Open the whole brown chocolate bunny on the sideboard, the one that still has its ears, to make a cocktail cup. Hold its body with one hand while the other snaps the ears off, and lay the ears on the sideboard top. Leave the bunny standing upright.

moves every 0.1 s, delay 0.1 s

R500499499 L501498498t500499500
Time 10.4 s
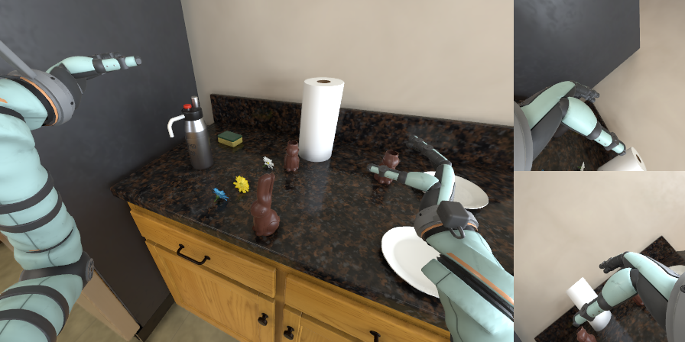C535 R558549334450490586585477547080t513490603i518589604m503590605e582620248 L449511347574489567567495426080t513510603i518411604m503411605e413586303

R498499500499498498500t500506501i500494501m500494500 L503504498500501501500i500501500
R494499501498495494500t500511501i500489501m500488500 L506513497499502503500t500483504i500511503m500506501
R489499503497492490500t500508501i500491501m500488500 L508522496498504505500t500497501i500502501m500503500
R485499505495490488500t500505500m500495500 L510528494497505506500i500501500m500503500
R483499505495488487500t500501500 L511532494497505506500
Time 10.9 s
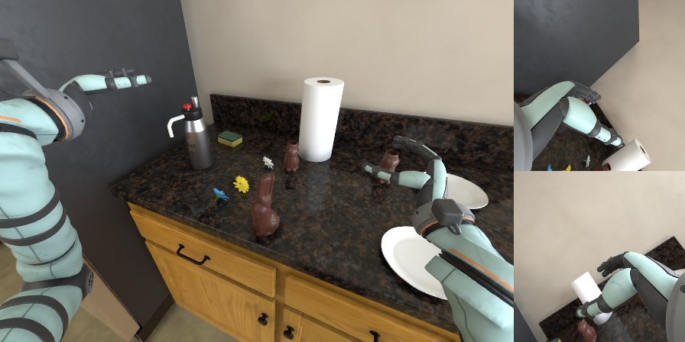C535 R554550335442499582578470555067t513499605i518579606m503578605e587617250 L452519346577494564564496423074t513502606i518416606m503414606e413591300

R483499505495488486500t501517501i500489501m500495500 L511533494497505506500
R484498506495488486500t500502500i500499500m500498500e531470512 L510533494497505506500
R483498506495488486500t500514500i500493500m500495500 L510532494497505507500
R482497506495488486500t499494499i500504499m500501500 L510532494497505507500
R482497506494488486500 L510533494497506506500
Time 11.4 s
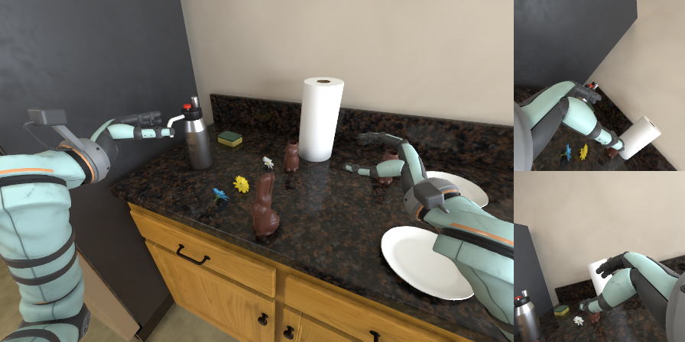C535 R543551338428523566554458573052t513509605i518573606m503575605e602603256 L457538343582507557557499418077t513506605i518418606m503414605e412604289

R482497506494488486500 L510533494497506506500e504522477
R482497506495488486500 L510533494497505507500e501518477
R482498506495488486500 L511532495497505507500e489511476
R481498506495488486500 L511532495497505507500e487507476
R481498506495488486500 L512532495497505507500e494509478
